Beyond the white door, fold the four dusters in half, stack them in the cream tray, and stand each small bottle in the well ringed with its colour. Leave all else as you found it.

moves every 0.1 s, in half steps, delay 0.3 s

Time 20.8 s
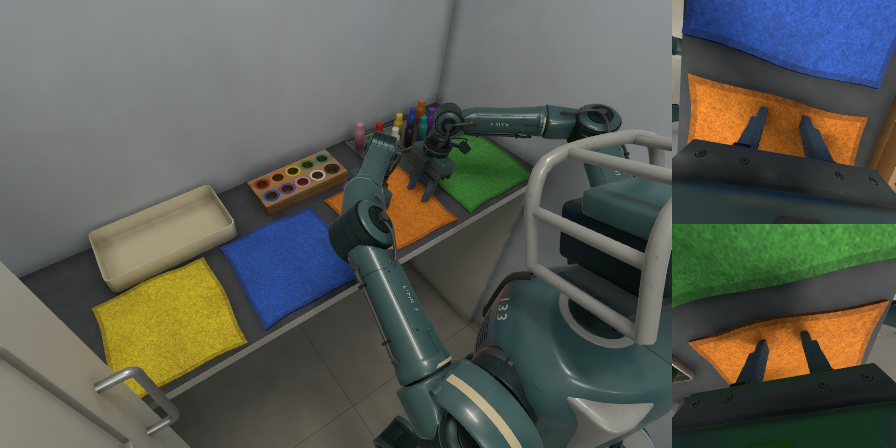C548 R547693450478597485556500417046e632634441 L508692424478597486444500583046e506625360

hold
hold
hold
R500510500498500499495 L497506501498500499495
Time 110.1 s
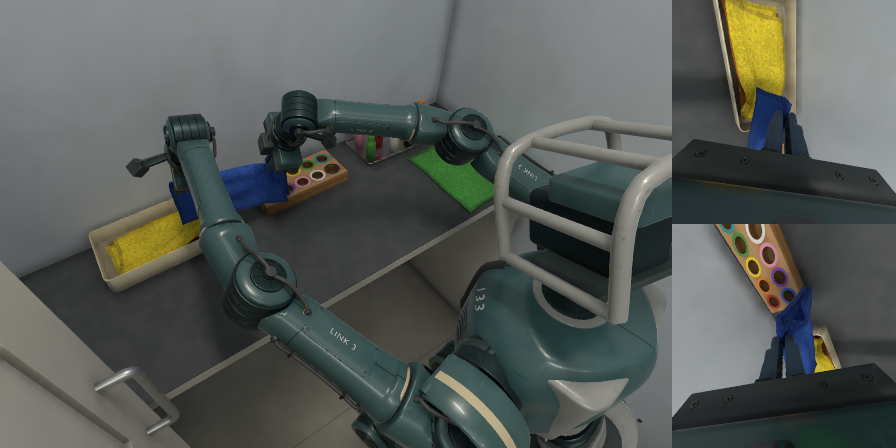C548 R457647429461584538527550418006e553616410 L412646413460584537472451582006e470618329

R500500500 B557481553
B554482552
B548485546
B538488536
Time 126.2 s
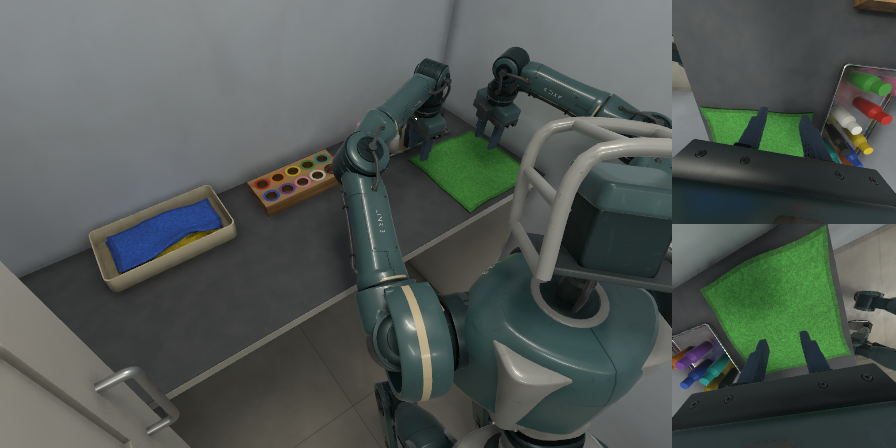C548 R592669477501600508543506410044e644625420 L548668465502600508457494590045e506619397

R532532535498482490500 L547530502498482490500
R529542529499488493500 L542540500499488493500
R524548524 L538548498
R518548517 L528546497500498500500
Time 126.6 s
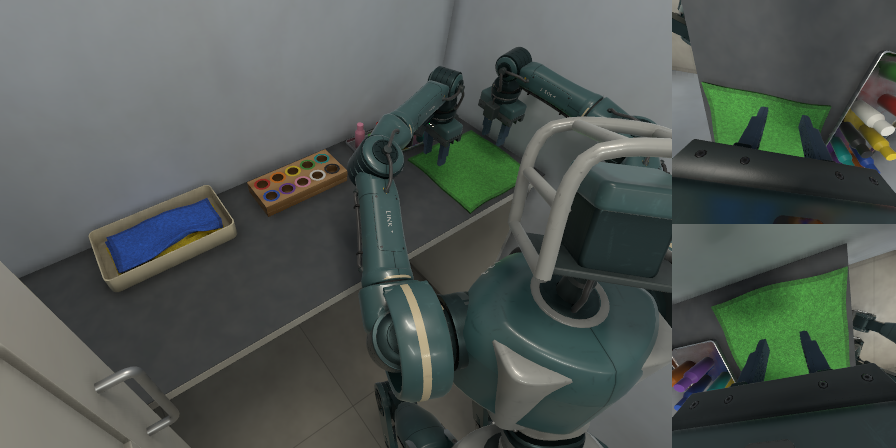C548 R600674486507600506554502416044e640628422 L559673465507600506446499584045e513622399

R513540510500500500500 L519540498
R506532505 L510532498
R503524503 L505524498
L503512499
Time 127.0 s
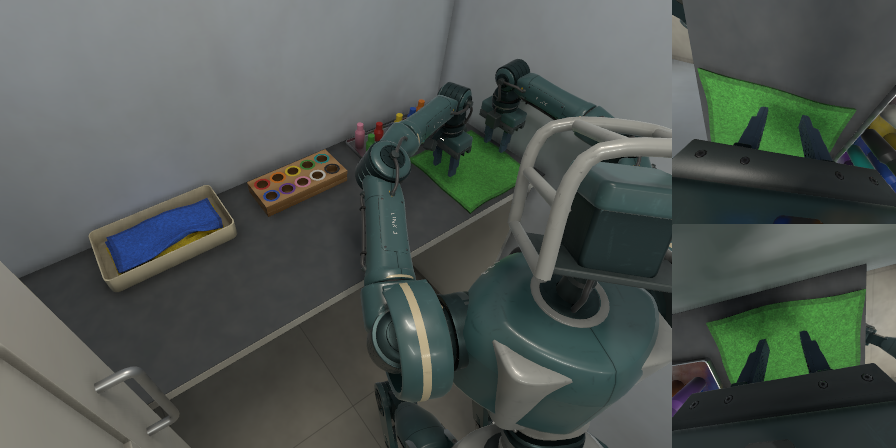C548 R604683490509599506557500418044e639634423 L566682465509599506443500582045e517627401

R500502500
hold
R500500500
hold
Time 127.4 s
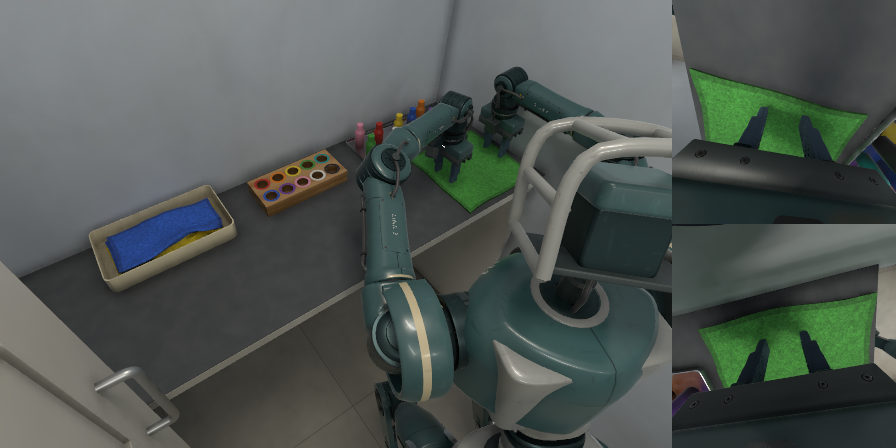C548 R605688491509599506557500418044e639636424 L567687465509599506443500582045e517629401

hold
L499500502
hold
L500500500
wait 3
R500506500 L500506500
R500512500 L500512500500502500500
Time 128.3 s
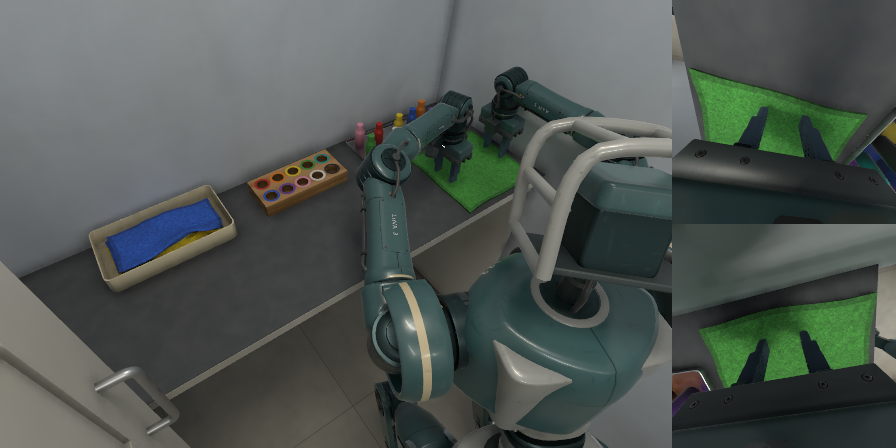C548 R605689491509599506557500418044e640636424 L567687465509599506443500582045e517629401

R503516499 L500516500
R503514499 L501514498
R500508500 L501510498
hold
hold
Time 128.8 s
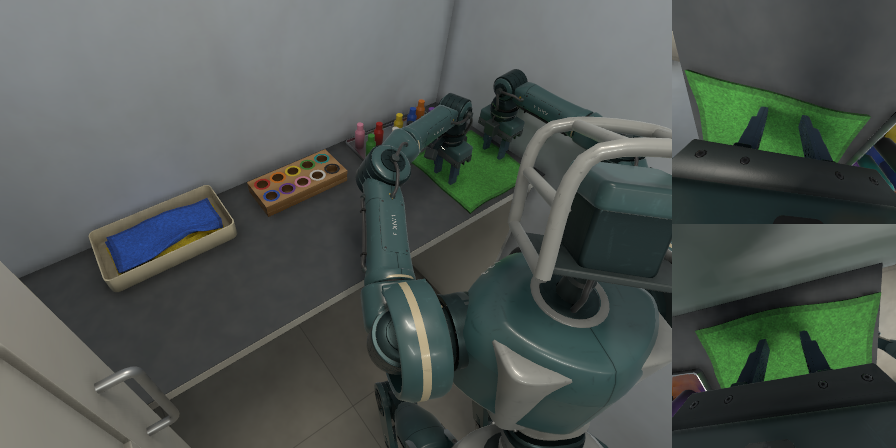C548 R605691491509599506557500418044e640637424 L567689465509599506443500582045e517630402

hold
R500502500
R500506500 L500504500
R500508500 L500506500
R500508500 L500508500
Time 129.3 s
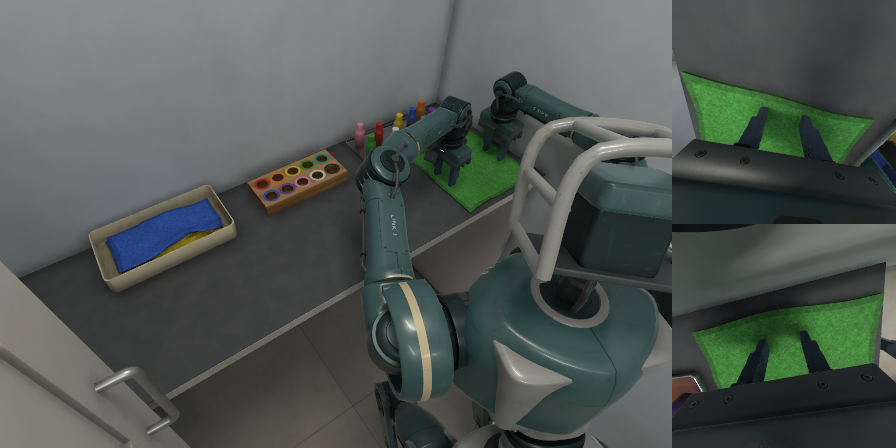C548 R606692491509599506557500418044e640638424 L567690465509599506443500582045e517631402

R500506500 L500506500
R500506500 L500506500
R500508500 L500508500
hold
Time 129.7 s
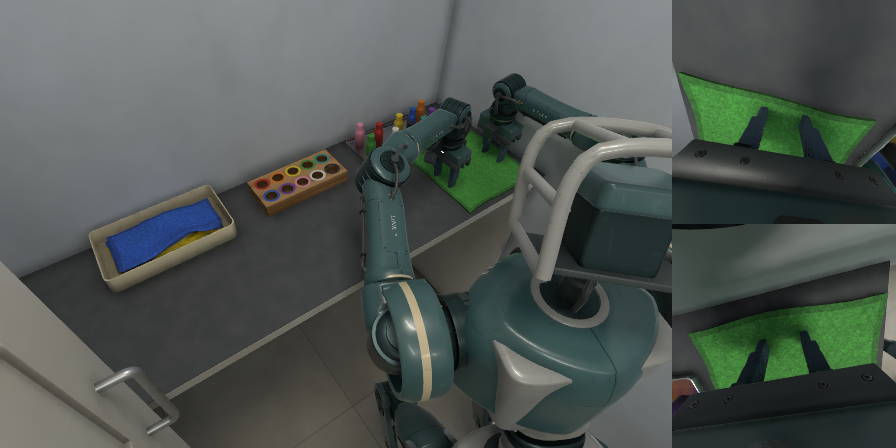C548 R606693491509599506557500418044e640638424 L567691465509599506443500582045e517631402

hold
R500508500 L500508500
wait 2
R500508500500500500496 L500508500500500500495
hold
L499506502
hold
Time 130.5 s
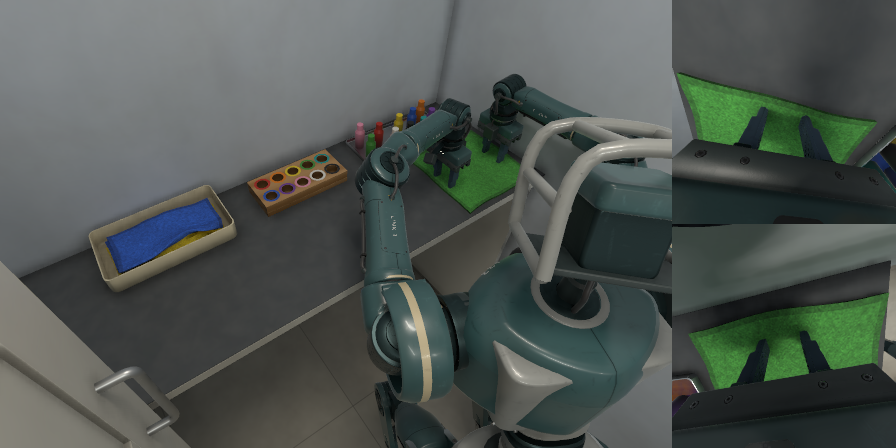C548 R606693491509599506557500418044e640638424 L567692465509599506443500582044e517631402

R500508500500500500494 L499508502499500502495
hold
hold
R499508502 L499506502500500500500
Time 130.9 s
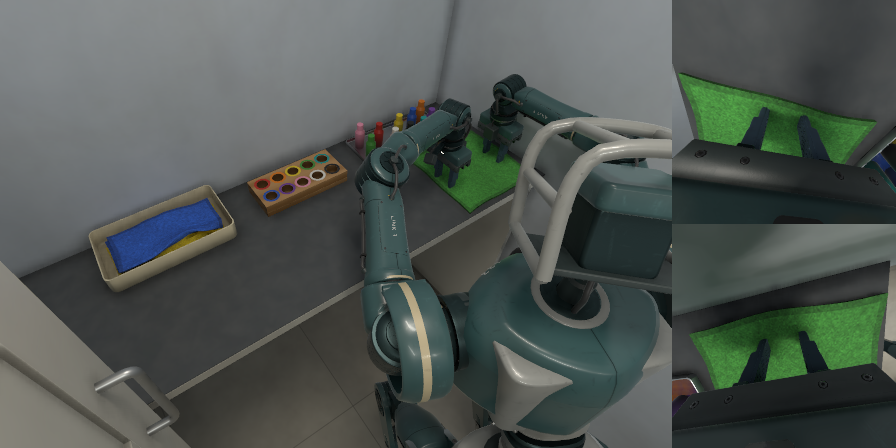C548 R606693491509599506557500418038e641638424 L567692464509599506443500582037e517631402

R499508502497500501495 L499508502500500500494
hold
R499508502500500500500
hold
R499508502500500500494 L499506502500500500494
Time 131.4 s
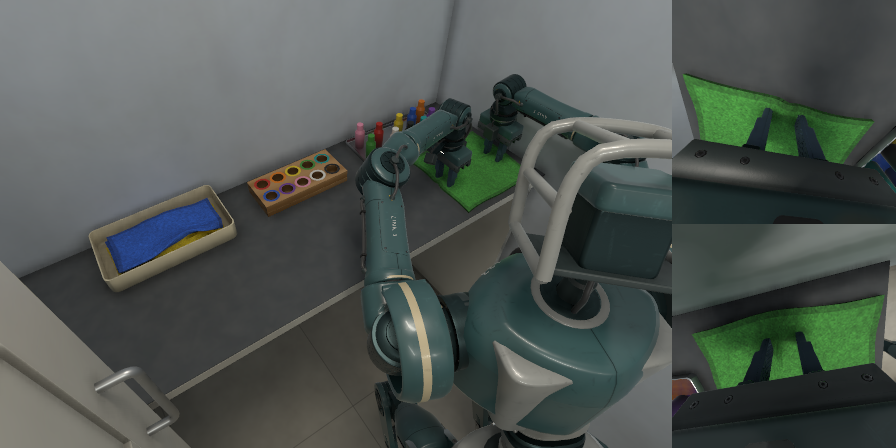C548 R606693491509599507557500418033e640638424 L567692464509599506443500582033e517632402

hold
L499508502
hold
R502508501500500500494 L499508502500500500495
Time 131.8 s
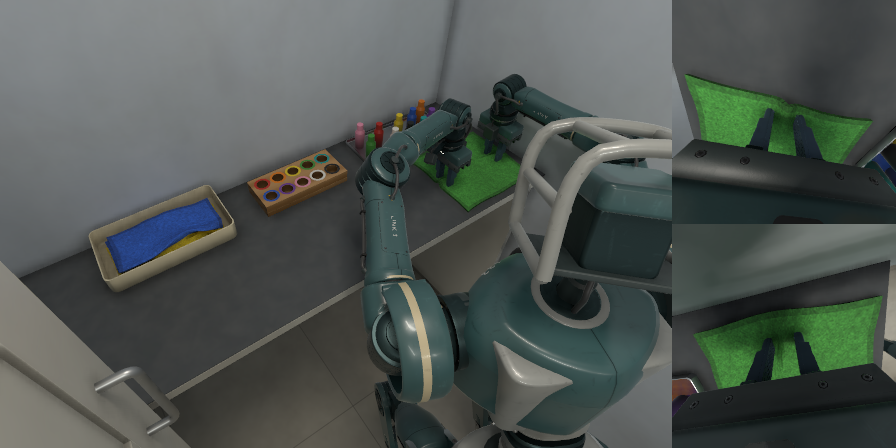C548 R606693491509599506557500418029e640638424 L568692464509599506443500582028e517631402

hold
hold
hold
R501508503500500500495 L497508501499500502494
hold
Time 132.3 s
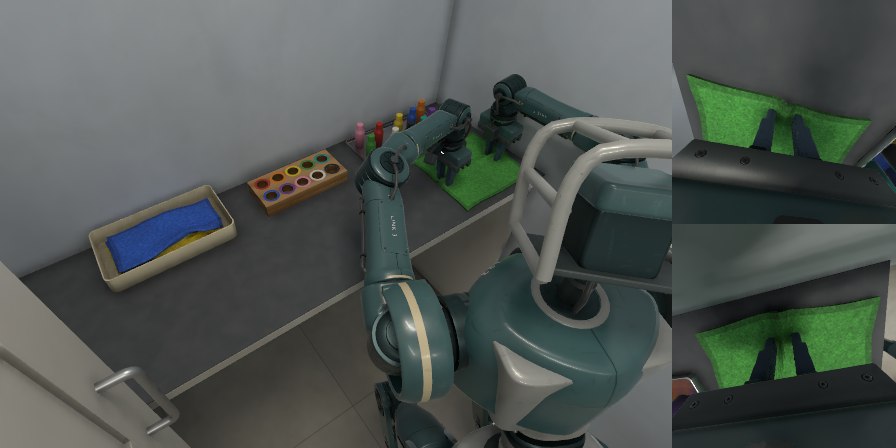C548 R606693491508599506557500418023e641638424 L568692464509599506443500582023e517631402

hold
hold
R501510503498500499494 L499508502500500500494
hold
R499508502
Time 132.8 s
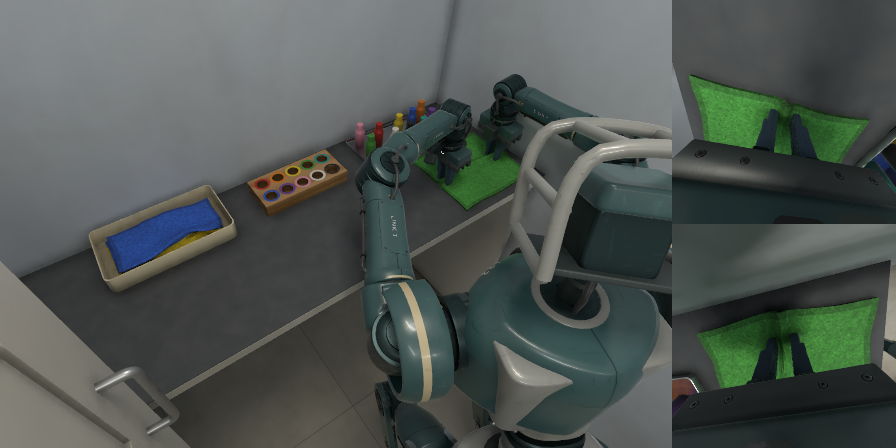C548 R606693491508599506557501418019e641638424 L568692464509599506443500582019e517631402

hold
R499508502500500500493 L497508501499500502493
R500508500500500500493 L499508502499500502493
R502508501
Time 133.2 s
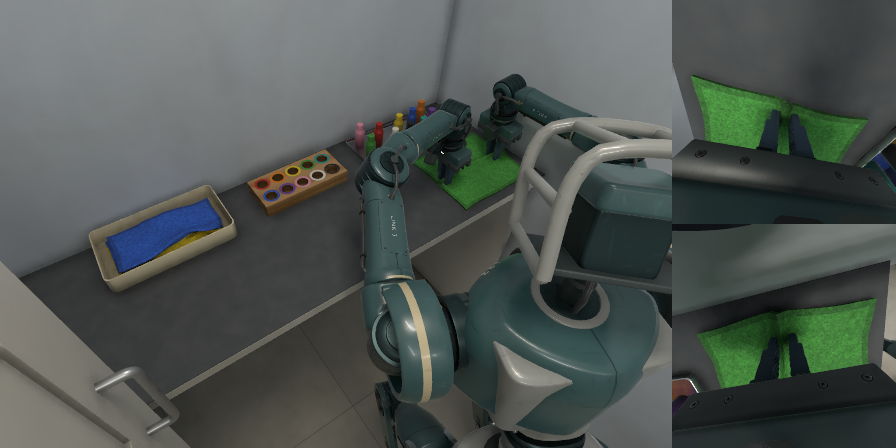C548 R606693491508599506557500418014e640639424 L568692464509599506443500582014e517631402

L499508502500500500500
hold
hold
hold
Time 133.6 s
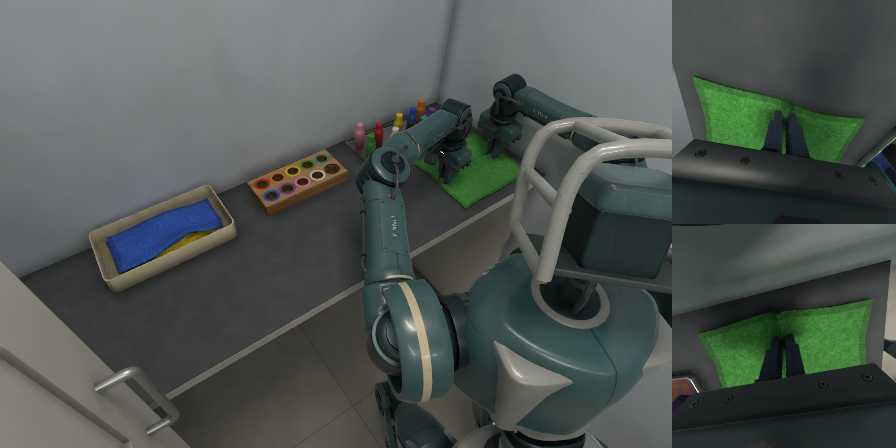C548 R605693491508599506557500418007e640638424 L567692464509599506443500582007e517631402

R502510501
hold
hold
hold
R502508501
hold
hold
hold
L499506502
R502510501
L499508502
hold
R502508501
hold
hold
hold
R502510501
hold
hold
R502508501
hold
hold
hold
R502510501
hold
hold
R502508501
hold
hold
hold
hold
R502510501
hold
hold
R502508501
hold
hold
hold
hold
R502510501
hold
hold
R502508501
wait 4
R502502501 L499500502
R500492500 L500492500
R500480500 L499480497
R498466499 L499466497
